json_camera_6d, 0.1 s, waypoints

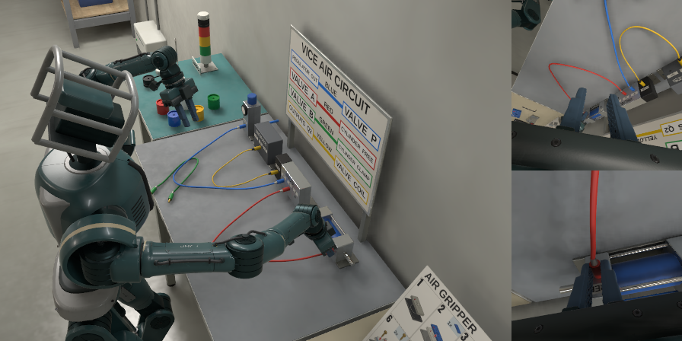R 219 241 1586, 38 57 73, -40 -61 69, 13. L -205 -158 1653, 33 85 41, 61 -52 60, 30. Base. Camera 1269, 1 -76 -65
{"right": {"position": [0.219, 0.241, 1.586], "rotation": [-0.833, 0.553, 0.007, -0.397, -0.607, 0.688], "gripper": 0.013}, "left": {"position": [-0.205, -0.158, 1.653], "rotation": [-0.722, -0.051, 0.690, 0.609, -0.518, 0.600], "gripper": 0.030}, "base": [0.000, 0.000, 0.000]}

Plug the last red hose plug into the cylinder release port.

{"right": {"position": [0.222, 0.242, 1.585], "rotation": [-0.828, 0.561, 0.028, -0.390, -0.610, 0.689], "gripper": 0.000}, "left": {"position": [-0.201, -0.158, 1.654], "rotation": [-0.724, -0.051, 0.688, 0.609, -0.516, 0.603], "gripper": 0.030}, "base": [0.001, 0.000, 0.000]}
